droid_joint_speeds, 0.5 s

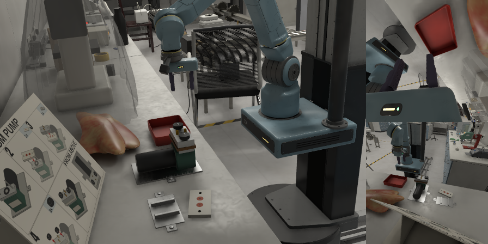R joints -24 19 -9 102 -16 70 100, 505 137 184, -1 0 -100, 96 -26 0, 49. Torso joints 399. Camera 754 1292 570, -21 -89 -40, -96 26 -8

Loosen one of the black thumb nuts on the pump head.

[-0.50, 0.34, -0.31, -0.40, 0.20, 0.14, 1.77, 0.43, 0.000]
